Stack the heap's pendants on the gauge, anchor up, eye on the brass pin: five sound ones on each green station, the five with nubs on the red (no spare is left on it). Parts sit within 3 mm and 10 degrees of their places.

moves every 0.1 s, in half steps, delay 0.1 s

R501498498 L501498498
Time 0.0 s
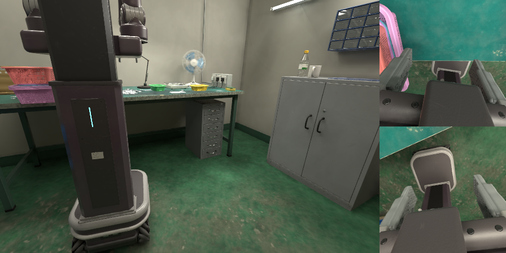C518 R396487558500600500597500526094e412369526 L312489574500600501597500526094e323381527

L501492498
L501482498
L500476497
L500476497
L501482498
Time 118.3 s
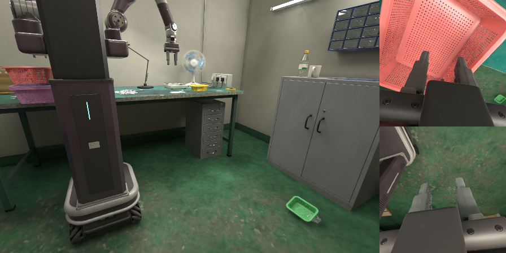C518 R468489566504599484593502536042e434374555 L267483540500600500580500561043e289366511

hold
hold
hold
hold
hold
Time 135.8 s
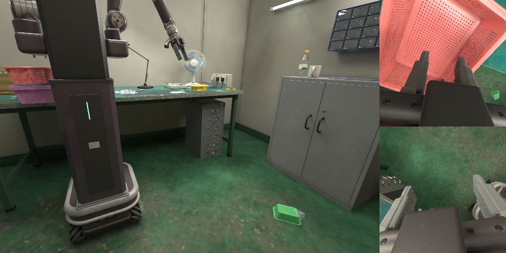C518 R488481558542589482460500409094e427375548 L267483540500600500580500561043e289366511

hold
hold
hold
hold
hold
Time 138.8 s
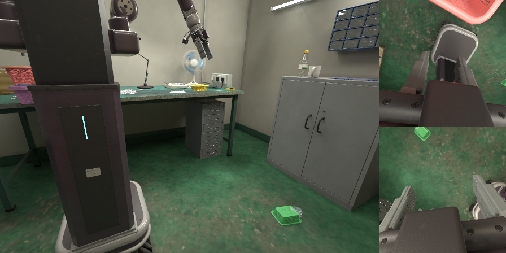C518 R522480496541589480456500410094e460375488 L300483487500600500582500557043e320366456

B514483467
B516480461
B518478456
B521476451
B523473446
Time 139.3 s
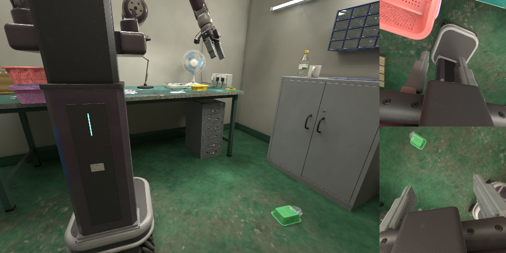C518 R535481488537589474443500418094e472375489 L315483511500600500589500545043e329366476

B524471441
B525468437
B527466434
B529465430
B530463427
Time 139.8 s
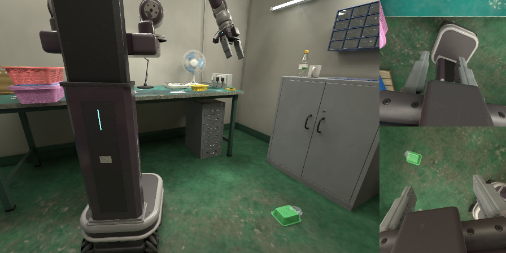C518 R554481471530589466426500433094e492375487 L345483546500600500597500523043e350366507

B531461424
B532460422
B532459419
B533458417
B534457416
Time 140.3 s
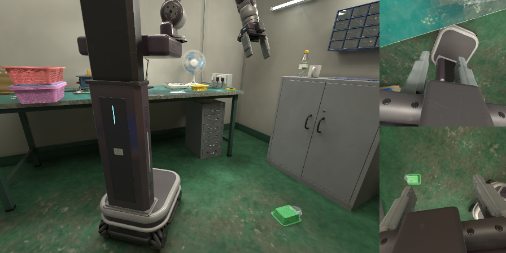C518 R571480445519589459409500458094e516375479 L393483577500600500600500493043e386366538

B534456415
B534456414
B534456414
B534456415
B534456415
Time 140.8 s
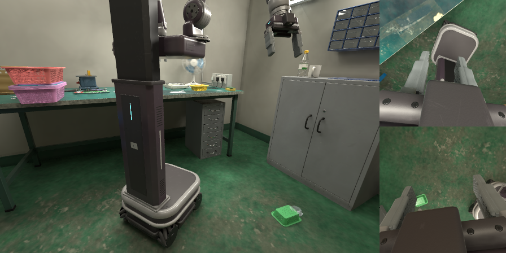C518 R581481412505589455401500489094e539375461 L454483594500600500593500462043e435366559

B534457415
B534458417
B533459419
B532460421
B531461424
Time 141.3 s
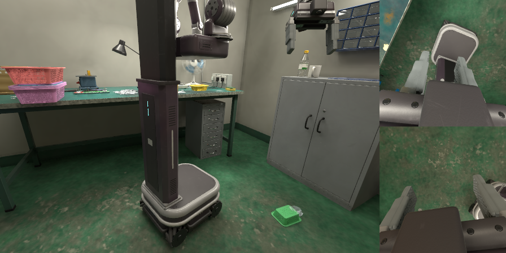C518 R580481378491589455402500520094e555375438 L515483591500600500576500435043e487366564

B530463427
B528464430
B527466433
B526468437
B524471441
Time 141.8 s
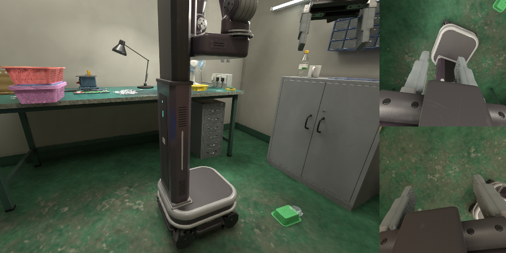C518 R570481351479589460411500545094e563375414 L565483573500600500556500417043e531366554

B522473445
B521475450
B519478455
B517481461
B514483466
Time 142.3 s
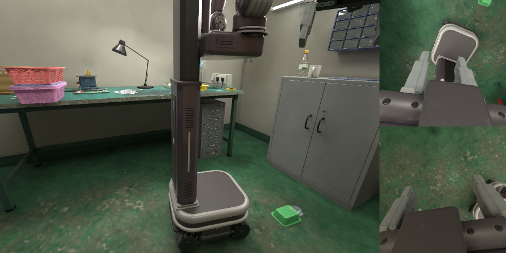C518 R559481334472589464421500561094e564375397 L596483552500600500539500408043e560366540

B512485471
B510488476
B508492483
B505495489
B503497494
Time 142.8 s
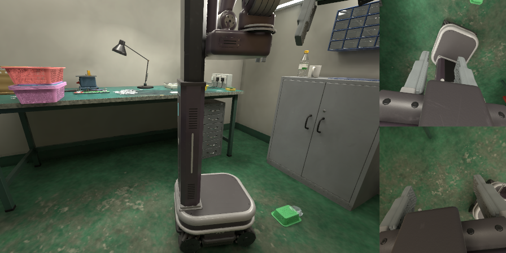C518 R553481326469589467427500568094e563375388 L609483541500600500531500405043e574366530

hold
hold
hold
R499500502 L499502502
R499506502e500506500 L499506502e500508500
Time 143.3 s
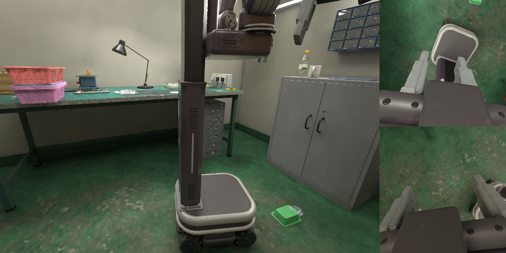C518 R552481326469589467427500569094e563375387 L610483540500600500530500405043e576366529

R499512502e500514500 L500514503e500514500
R499520502e499522502 L499520502e498522499
R500526503e500528503 L499528502e498528499
R500532503e502536501 L500534500e498536499
R500538500e500540500 L500540500e500540500
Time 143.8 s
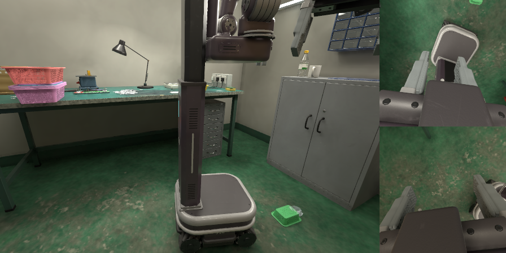C518 R552486326469589467427500569094e563379387 L610488540500600500530500405043e576371529

R500546500e500546497 L499546502e504544501
R499552502e501550496 L499552502e509548504
R499548502e500546497 L500550503e506546502
R499544502e501544498 L500544503e500544500
R499540502e500542500 L499540502e497542498
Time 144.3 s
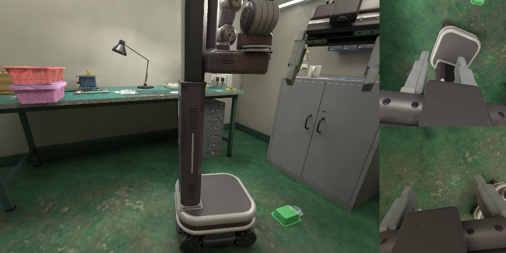C518 R552499326469589467427500569094e563392386 L610502540500600500530500405043e577383530

R499540502e500542503 L499540502e497542498
R499542502e500544500 L500544500e500544500
R500544503e500544500 L500544500e502544501
R500540503e500542500 L499540502e498542499
R499540502e500542500 L499540502e498542499
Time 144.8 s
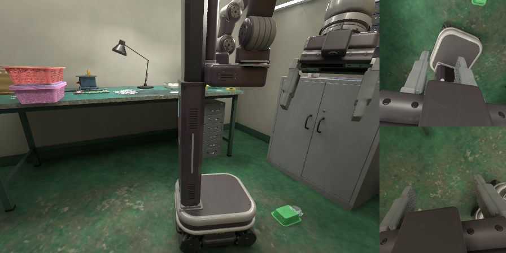C518 R552511326469589467427500569094e563404386 L610513540500600500530500405043e577395530

R499542502e500544500 L499544502e502544501
R500540500e500544500 L499542502e500544500
R500542500e500544500 L499542502e500544500
R499540502e500542500 L500542500e498542499
R499542502e500542500 L500544500e500544500
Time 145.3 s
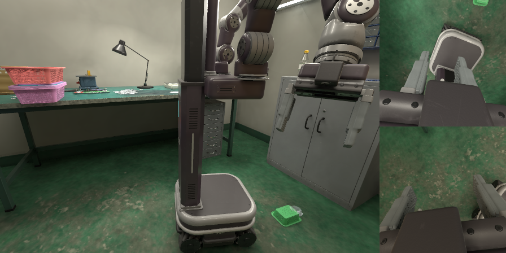C518 R552523326469589467427500569094e563415386 L610525540500600500530500405043e577406530

R499540502e499542502 L499542502e498542499
R499542502e500544500 L499542502e500542500
R499540502e500542500 L499540502e500542500
R502542501e500542500 L500542500e502542501
R500540500e500542500 L500540500e500542500
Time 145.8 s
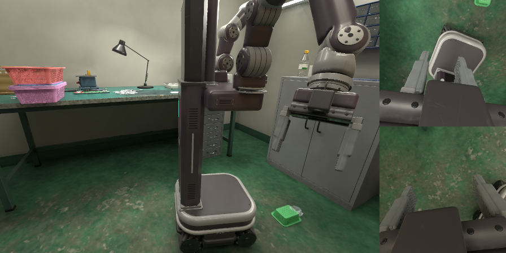C518 R552535326469589467427500569094e563427386 L610537540500600500530500405043e577418530

R499540502e500542500 L499542502e500542500
R499536502e499540502 L499540502e497542500
R499538502e500540503 L499540502e498542499
R500540500e500542500 L500540503e498542499
R500542500e500544500 L500542500e502544501
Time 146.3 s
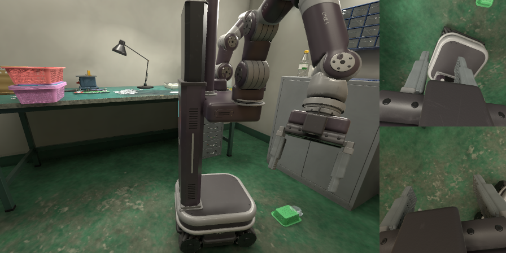C518 R552546326469589467427500569094e563438386 L610548540500600500530500405043e577430530

R500540503e500542500 L500542500e500542500
R499540502e500542500 L499542502e500542500
R500540500e500542500 L499540502e500542500
R499540502e500542500 L500540500e500542500
R499540502e500542500 L500540500e500542500
